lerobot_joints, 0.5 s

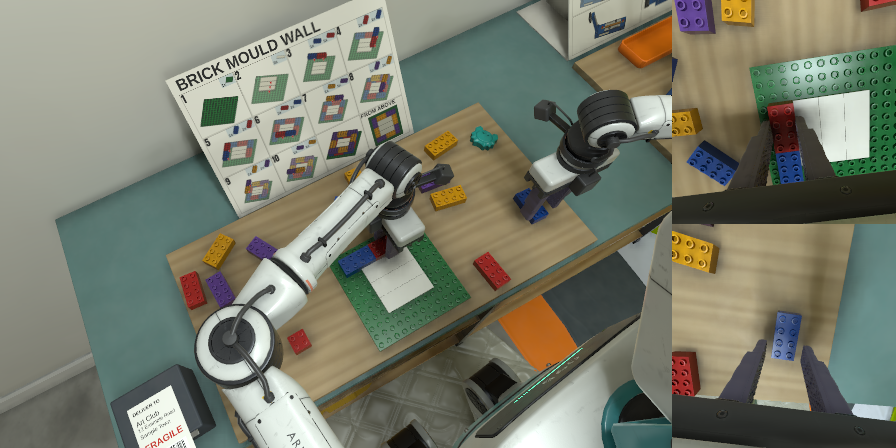R joints 85 74 -88 129 -93 89 -116, 344 -298 57, 1 0 -100, -16 -99 0, 46. L joints 89 7 -93 83 89 -87 -19, 454 -24 46, 0 0 -100, -100 9 0, 30. Torso joints 325. Base. Camera 206 196 834, 39 -19 -90, -56 -83 -6
{"right_j1.pos": 84.9, "right_j2.pos": 73.6, "right_j3.pos": -87.6, "right_j4.pos": 128.8, "right_j5.pos": -92.9, "right_j6.pos": 89.0, "right_j7.pos": -115.7, "right_grip.pos": 36, "left_j1.pos": 88.5, "left_j2.pos": 7.4, "left_j3.pos": -92.7, "left_j4.pos": 82.8, "left_j5.pos": 88.8, "left_j6.pos": -86.8, "left_j7.pos": -19.4, "left_grip.pos": 24, "t1.pos": 324.9, "forward.pos": 0.0, "left.pos": 0.0, "turn_left.pos": 0.0}

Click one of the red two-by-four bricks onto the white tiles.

{"right_j1.pos": 82.8, "right_j2.pos": 73.4, "right_j3.pos": -88.7, "right_j4.pos": 128.5, "right_j5.pos": -95.3, "right_j6.pos": 86.9, "right_j7.pos": -115.7, "right_grip.pos": 36, "left_j1.pos": 88.6, "left_j2.pos": 7.2, "left_j3.pos": -92.6, "left_j4.pos": 82.8, "left_j5.pos": 88.8, "left_j6.pos": -87.3, "left_j7.pos": -19.2, "left_grip.pos": 1, "t1.pos": 324.9, "forward.pos": -0.1, "left.pos": 0.1, "turn_left.pos": 0.0}
